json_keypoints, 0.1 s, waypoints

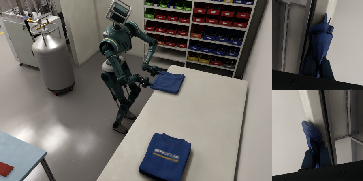R 446 -95 806, 98 -1 -21, -21 -2 -98, 10. L 454 118 808, 98 1 -22, 22 1 98, 9. Base. Camera 1043 -1726 2156, -34 70 -63, 91 42 -3
{"right": {"points": [328.6, -93.9, 831.0, 449.1, -94.4, 820.4, 442.7, -95.1, 790.9]}, "left": {"points": [336.6, 117.5, 833.8, 456.9, 118.2, 822.3, 450.6, 118.0, 793.6]}, "base": [0.0, 0.0, 0.000]}

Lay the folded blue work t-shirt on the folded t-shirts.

{"right": {"points": [329.2, -94.5, 843.6, 449.2, -95.2, 830.1, 443.1, -95.9, 803.6]}, "left": {"points": [338.2, 116.7, 846.1, 458.3, 117.7, 833.2, 452.3, 117.4, 806.3]}, "base": [0.5, -0.1, 0.000]}
